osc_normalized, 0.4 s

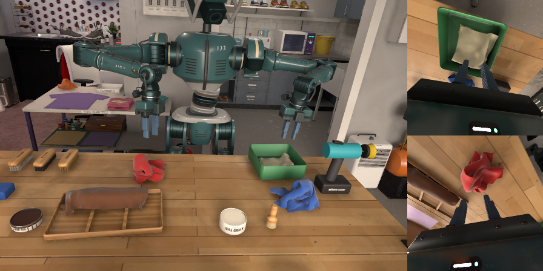R 430 -200 171, 18 0 -98, -85 50 -15, 39. L 360 334 151, 0 -9 -100, -9 99 -9, 30. Base. Camera 1352 -60 604, -90 5 -43, 3 100 6

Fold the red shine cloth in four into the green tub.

[-0.044, -0.002, -0.039, -0.040, 0.034, 0.192, 0.24, 0.000, 0.000, 0.000, 0.000, 0.000, 0.000, 0.46, 0.000, 0.000, 0.000]
